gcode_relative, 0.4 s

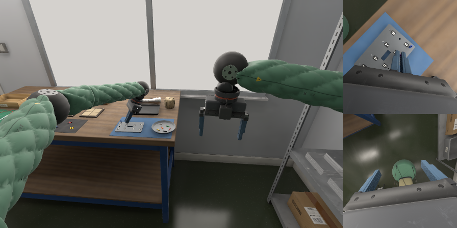R 640 -50 229, 0 0 -100, 0 -100 0, 110. L 975 442 31, -30 40 -87, 80 60 0, 4. Camera 157 18 551, 86 17 -48, 19 -98 0

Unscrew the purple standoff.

T1 G91 G1 X-0.9 Y0.1 Z0.7
T2 G91 G1 X-0.1 Y-0.7 Z0.6 A0.0 B0.0 C0.7 S0.0
